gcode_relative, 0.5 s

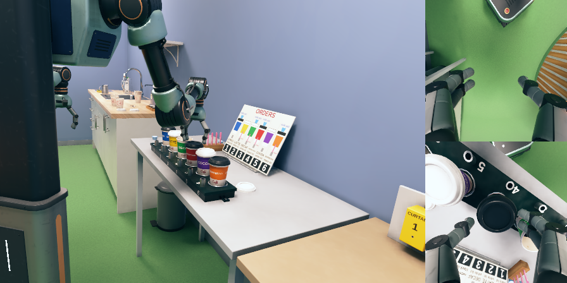R 490 -310 159, 0 0 -100, 29 96 -1, 76, tips 0 -47 146, 12 46 146, -12 46 147. L 443 311 162, 0 1 -100, -74 67 1, 76, tips 0 48 145, 12 -46 147, -12 -46 146. Base. Camera -693 -595 459, 96 16 -24, 19 -98 7

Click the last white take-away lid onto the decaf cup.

T1 G91 G1 X-35.0 Y-91.9 Z27.1 A0.2 B-0.1 C0.0 S77.5
T2 G91 G1 X-0.1 Y-0.3 Z0.1 A0.0 B0.0 C0.0 S76.5
